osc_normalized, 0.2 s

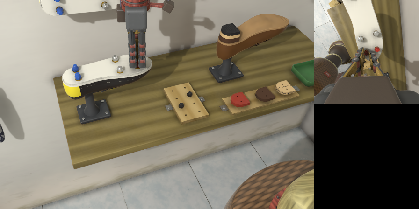R 620 97 195, 0 1 -100, 92 -40 0, 14. Camera -60 391 787, 61 -32 -72, -45 -89 1

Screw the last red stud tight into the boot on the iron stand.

[0.000, 0.000, 0.000, 0.002, -0.004, -0.662, 0.83]
